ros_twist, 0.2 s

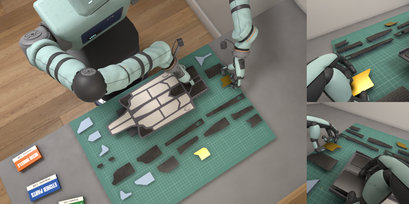R 487 161 47, -5 51 -86, 98 -14 -14, 23, tips 13 15 91, 13 63 92, 5 38 54. L 599 271 18, -9 -49 -87, -98 18 0, 27, tips 13 -12 90, 13 -67 91, 5 -36 63. Base. Camera 698 -192 1016, -21 17 -96, 63 77 0

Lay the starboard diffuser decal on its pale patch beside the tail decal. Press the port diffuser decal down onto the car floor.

right_twist: {linear: {x: 0.000, y: 0.000, z: 0.000}, angular: {x: 0.00, y: 0.00, z: 0.00}}
right_gripper: {position: 0.020}
right_thumb: {thumb_x: 0.000, thumb_y: -0.011, thumb_z: 0.004}
right_index: {index_x: -0.002, index_y: 0.020, index_z: 0.007}
right_middle: {middle_x: 0.000, middle_y: 0.000, middle_z: 0.000}
left_twist: {linear: {x: 0.000, y: 0.000, z: 0.000}, angular: {x: 0.00, y: 0.00, z: 0.00}}
left_gripper: {position: 0.019}
left_thumb: {thumb_x: 0.005, thumb_y: -0.041, thumb_z: 0.001}
left_index: {index_x: 0.002, index_y: 0.024, index_z: 0.001}
left_middle: {middle_x: 0.000, middle_y: 0.000, middle_z: 0.000}
cmd_vel: {linear: {x: 0.000, y: 0.000}, angular: {z: 0.00}}
